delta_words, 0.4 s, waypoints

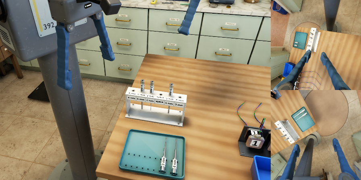R -105 263 430, 0 100 0, -55 0 -83, 124. L 160 293 722, -31 91 -27, 15 32 94, 38. Camera 590, 0 60 80, 100 1 0

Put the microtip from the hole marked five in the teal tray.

L left 17 down 45 near 16 tipnear 10 ccw 18 tipleft 17
